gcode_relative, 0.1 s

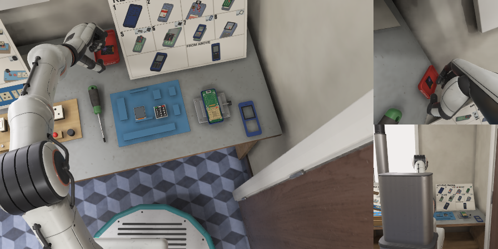R 778 125 58, 11 -46 -88, 97 23 1, 20, tips 24 38 155, 24 95 156, 9 62 105, -14 57 94, -31 55 85. Camera 230 -174 1054, 29 1 -96, 0 -100 -1

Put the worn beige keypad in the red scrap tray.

G91 G1 X-20.7 Y0.2 Z1.4 A0.5 B-0.2 C-1.9 S19.5
